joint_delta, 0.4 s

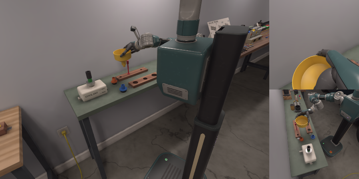R joints 57 61 -54 138 24 -90 140, 532 -167 1054, 68 45 -57, 54 -84 -2, 96, tips 15 -18 120, 21 115 118, 4 113 123, -13 111 119, -28 104 103. Torso joints 659. Base. Camera -144 574 1389, 53 -66 -54, -80 -59 -6

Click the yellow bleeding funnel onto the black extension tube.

R582337470434519463453500t497509502i499494503m501488502r502492502l500503498 B500500500
